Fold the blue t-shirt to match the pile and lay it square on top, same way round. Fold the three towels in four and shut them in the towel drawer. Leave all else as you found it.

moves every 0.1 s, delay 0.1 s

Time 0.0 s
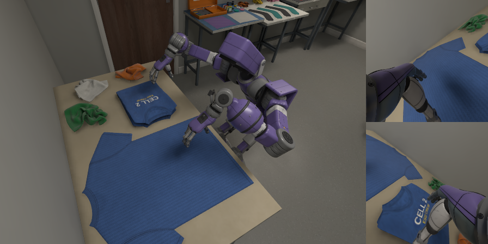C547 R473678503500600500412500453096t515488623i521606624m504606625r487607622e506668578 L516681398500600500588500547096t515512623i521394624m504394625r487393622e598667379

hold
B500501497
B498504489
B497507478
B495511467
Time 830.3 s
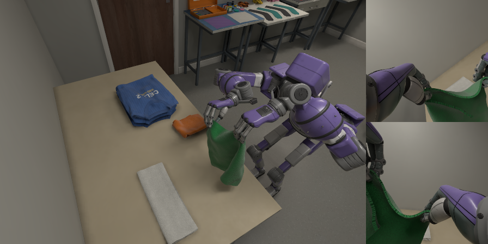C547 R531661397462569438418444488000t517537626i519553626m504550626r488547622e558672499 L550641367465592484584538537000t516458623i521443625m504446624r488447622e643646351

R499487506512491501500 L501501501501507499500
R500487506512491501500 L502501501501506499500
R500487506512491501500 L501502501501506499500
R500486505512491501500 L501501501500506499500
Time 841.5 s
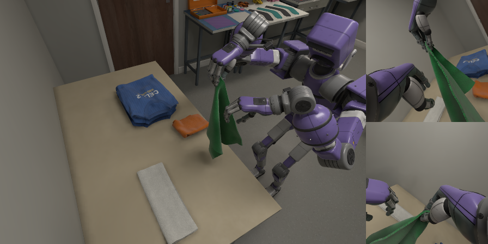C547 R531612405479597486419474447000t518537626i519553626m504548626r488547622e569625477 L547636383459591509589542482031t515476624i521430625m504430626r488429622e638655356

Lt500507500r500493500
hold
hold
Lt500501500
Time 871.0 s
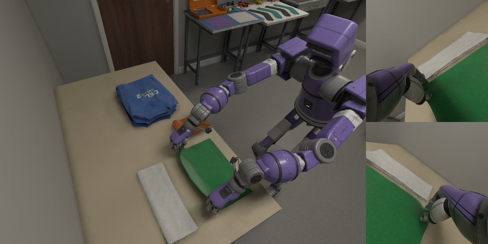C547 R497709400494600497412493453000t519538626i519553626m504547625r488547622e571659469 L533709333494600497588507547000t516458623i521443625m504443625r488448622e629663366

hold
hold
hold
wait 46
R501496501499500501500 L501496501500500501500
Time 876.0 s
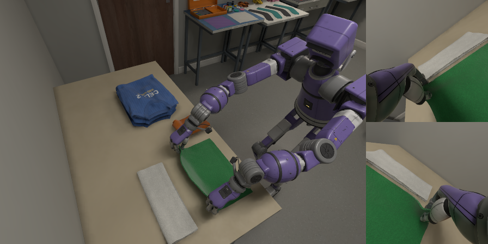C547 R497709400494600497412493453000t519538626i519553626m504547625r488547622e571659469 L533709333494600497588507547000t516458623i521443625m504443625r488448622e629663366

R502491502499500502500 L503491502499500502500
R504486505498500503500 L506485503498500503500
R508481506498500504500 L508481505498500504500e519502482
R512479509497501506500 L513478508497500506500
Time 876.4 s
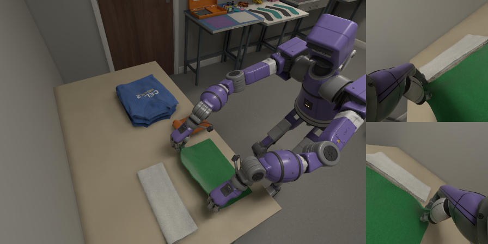C547 R498705400491599495412490453000t519538626i519553626m504547625r488547622e569660474 L534705334491600495588510547000t516458623i521443625m504443625r488448622e633664362

R518476511496500507500 L518477511496500508500
R523479514495500507500 L524480513496500508500
R526483515495500507500e496505540 L527483514496500508500
R529489516496500508500e498505537 L529488515496500508500
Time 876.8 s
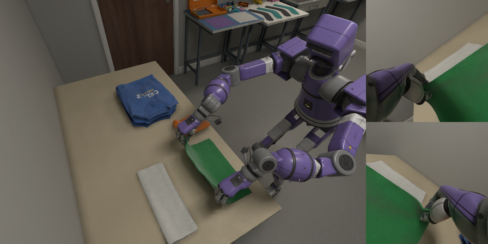C547 R504696404482598490414479454000t519538626i519553626m504547625r488547622e566662489 L540697337481598490586521546000t516458623i521443625m504443625r488448622e645667353

R530493516496500508500e500506533 L530493516496500508500
R530501516496500507500 L530501516496500508500
R529507516496500507500 L529507516496501507500
R528514516496500508500 L528514515496501507500
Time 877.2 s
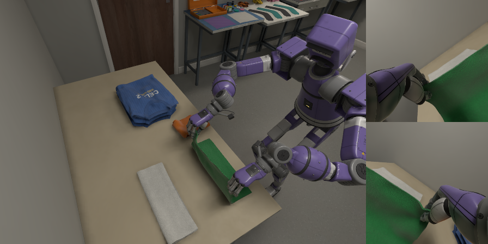C547 R516693411470594484417466456000t519538626i519553626m504547625r488547622e566665503 L552693344470594483583534545000t516458623i521443625m504443625r488448622e660671347

R526518515496500508500 L526518514496500508500
R523523512497500506500 L523522513497500507500e529513499
R520526510497500505500 L520525511497500506500
R517529509497500505500 L517529509497500505500
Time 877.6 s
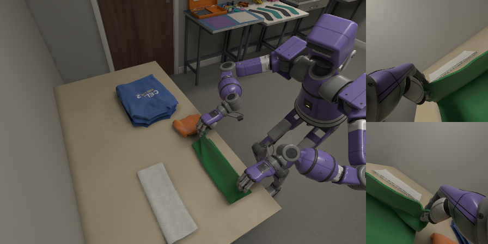C547 R526700417460589479421455458000t519538626i519553626m504547625r488547622e569673513 L563700349460589478578545542000t516457622i521443625m504443625r488448622e673678346

R515530509497500505500e510517512 L515531508498500505500
R513527507497500505500e509514509 L513527507498500505500
R511522506497500506500 L511523506497500505500
R508517504498500505500 L508517505497500504500
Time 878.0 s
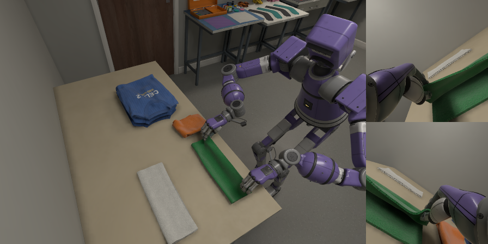C547 R533711420454585475425448460000t519538626i519554626m504547625r488547622e574680518 L569711353454585475575553540000t516457622i521443625m504443625r488448622e681684348

R505514503499500503500 L505513503498500503500
R502507501499500502500 L502506501499500502500
L501503500
hold
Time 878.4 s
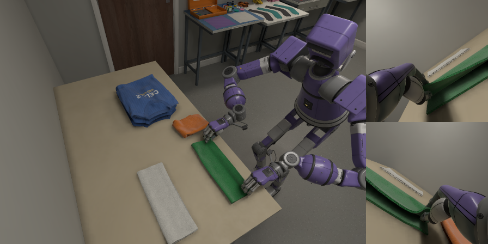C547 R535716421450582473428443462000t519538626i519554626m504547625r488547622e576684520 L571716354450582473572557539000t516457622i521443625m504443625r488448622e684687350

R500500500
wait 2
R499503500501500500500 L500502499
R499505501 L500504499
hold
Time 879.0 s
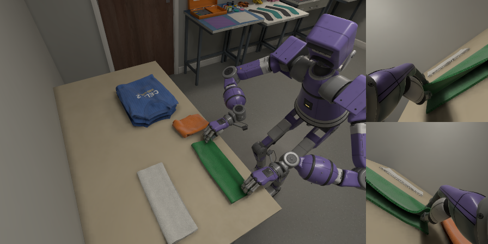C547 R535717421449582473428443461000t519538626i519554626m504547625r488547622e576684519 L571717354449582473572557539000t516457622i521443625m504443625r488448622e685688350

hold
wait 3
R499500499t499525490i501486494m501495497r500501500 L500500499t501486495i499511496r500499500
R498499499t498517494i501491496m500499498r500503500 L499499499t500495498i499506498m500502499r500496500
Rt496502498i501502499m500508500r500510500 Lt499505501i499500500m500499500r500493500
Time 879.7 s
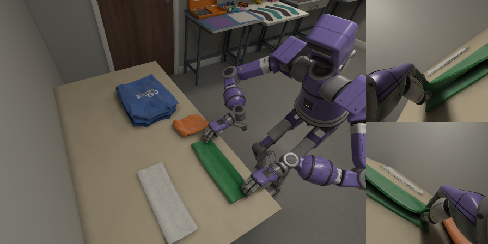C547 R535718421449582473428443461000t519538626i520554626m504547625r488547622e577684519 L571718354449582473572557539000t516457623i521442625m504443625r488448622e685688350

R498499499t495502499i499498499m500505500r500505500 L499498499t499509502i500498500m500498500r500493500
R499499499t495496499i500502499m500510501r500508500 L499498499t499511502i500495500m500495500r500493500
R499498499t497497499i500500499m500506500r500502500 L498498499t499507501i500497500m500497500r500497500
R499498499t498492499i500506499m500510500r500507500 L498499499t500506500i500495500m500496500r500495500
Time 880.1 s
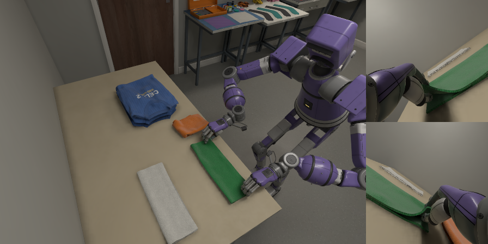C547 R534717421449582473428443461001t516538625i521556626m504554625r488555622e576684519 L571717353449582473572557539010t515465624i521440625m504440625r488440622e684688350

R498498499t500497500i500502500m500502500r500502500 L499499499t500502500i500498500m500498500r500498500
Rt501494500i500507500m500505500r500507500 L499499499t500504500i500495500m500495500r500495500
R499499499t501494500i500507500m500505500r500508500
L499499500
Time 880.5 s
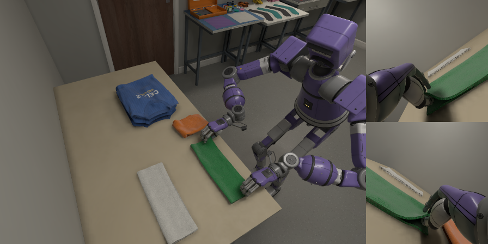C547 R534716420449582473428443461013t515533624i521560625m504561625r488560622e576684519 L570716353449582473572557539020t515471625i521436625m504436625r488436622e684688350

hold
hold
hold
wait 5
R505500503501499498500t500499500m500501500 L506500503501500498500t500501500r500499500
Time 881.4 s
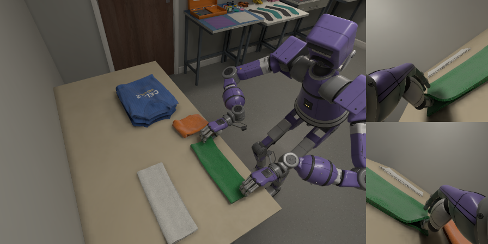C547 R533716420449582473428443461024t515527624i521567625m504566625r488568622e576684519 L570716353449582473572557539025t515473625i521433625m504433625r488433622e684687350

R512499507501499497500t500498500i500501500r500501500 L512500506502500497500i500499500m500499500
R519498511502500495500m500501500 L519498510503500495500r500499500e509491494
R524497513503500493500t500498500i500503500m500502500r500502500e499493510 L524497513504499493500t500502500i500498500m500498500r500498500e511488492
R526494515505500492500m500502500 L526493514505500491500t500502500
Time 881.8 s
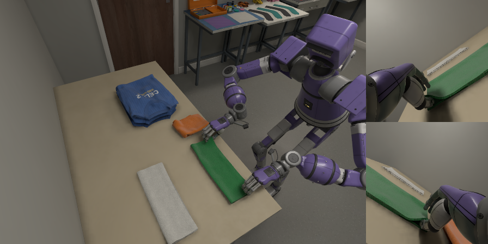C547 R538716423453584474426446460026t515526624i521567625m504567625r488568622e577683521 L574716355453584475574554540026t515474624i521432625m504432625r488432622e686686349

R523490515505500491500t500497500i500503500m500503500r500503500 L524490512505500491500t500503500i500498500m500498500r500498500
R514481510505500491500t500497500i500503500m500503500r500503500 L516482506505500491500t500503500i500497500m500497500r500497500
R505473505505500492500t500497500m500503500r500503500 L507474501504500492500i500498500m500498500r500498500
R498469502504500494500t500497500i500502500m500503500r500503500e489479497 L501469498503500493500t500503500i500497500m500497500r500497500
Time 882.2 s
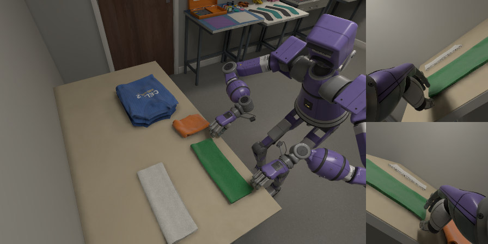C547 R547712429464591479420458457033t515523624i521571625m504571625r488571622e575679525 L584712360463591481580541544032t515477624i521430625m504430625r488429622e690680346

R496468501503500495500t500497500i500503500m500503500r500503500 L499467497503500495500
R496467500502500496500 L498467497502500496500t500503500i500497500m500497500r500497500
R496469499502500496500t500498500m500502500 L497469496502500497500
R496473498m500501500r500501500 L496474497501500498500t501502500r500498500e490486495
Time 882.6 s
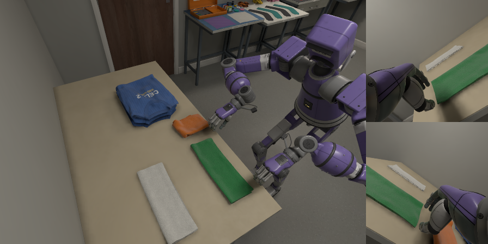C547 R547699429470594484417466455039t515520624i521574625m504574625r488575622e571671523 L585699359471594484583533545038t514479624i521427625m504427625r488426622e686674343

R496481498501500498500 L497482497501500498500e492489497
R498490499 L498489498
R499496500
hold
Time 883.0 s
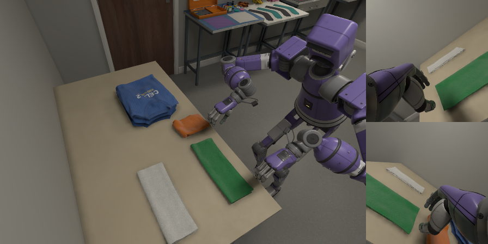C547 R545691429473595485416469455041t515519624i521575625m504575625r488576622e569667521 L584691358473595486584530545041t515481624i521425625m504425625r488424622e683670342

hold
L498500502500502500500t500501500i500499500m500499500
L495500503500505499500t500502500i500498500m500498500r500499500
L491501504500508499500
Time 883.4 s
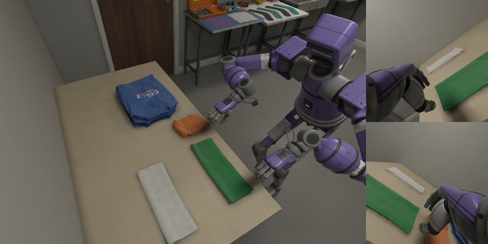C547 R545691429473595485416469455041t515519624i521575625m504575625r488576622e570667522 L583691359473595486585530544042t515482624i521425625m504425625r488424622e683670342

L488501504500511498500t500502500i500498500m500498500r500498500
L486502506500514497500
L484502507500516497500t500502500i500498500m500498500r500498500
L482503508500518497500r500498500
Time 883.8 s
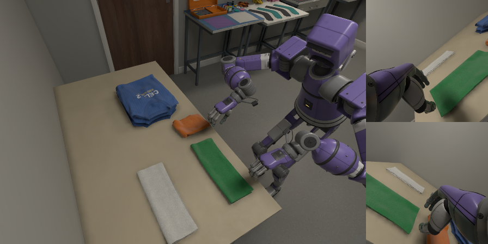C547 R545691429473595485416469455041t515519624i521575625m504575625r488576622e570667522 L578691361475596491592527529046t515484624i521423625m504422625r488422622e680669342

L483504508500518497500t500502500i500498500m500498500r500498500
L483504508500518497500t500502500r500498500
L484505509500518497500t500502500i500498500m500498500r500498500
L484505508500518497500t500502500i500498500r500498500
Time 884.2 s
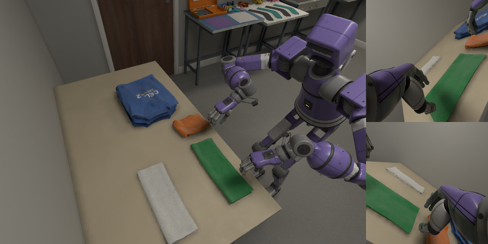C547 R545691429473595485416469455041t515519624i521575625m504575625r488576622e570667522 L571693365478597497597523504050t515486624i521421625m504420625r487420622e675669342

L484506508501518497500t500502500i500498500m500498500r500498500
L484506508501517497500t500502500i500498500m500498500r500498500
L484506509500517497500t500502500i500498500r500498500
L485506509500518497500t500503500i500498500m500498500r500498500
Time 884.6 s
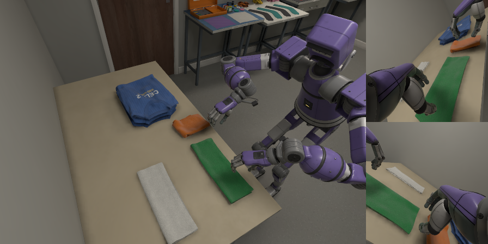C547 R545691429473595485416469455041t515519624i521575625m504575625r488576622e570667522 L565695368481598502597519483054t515488624i521418625m504418625r487418622e668668343

L486507509500518497500i500498500m500498500r500498500
L486507509499518497500
L486507509499518497500
L485507510498517497500
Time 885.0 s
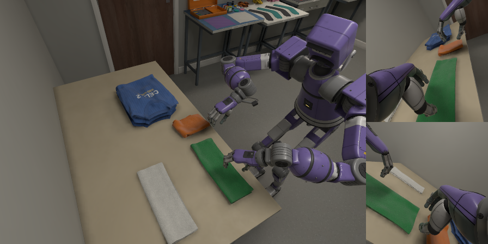C547 R545691429473595485416469455041t515519624i521575625m504575625r488576622e570667522 L559698372487599506589514456059t515490624i521416625m504416625r487415622e658669347

L485508511497517497500
L485509512497518497500e470494515
L485509512497518497500
L485510512497517497500
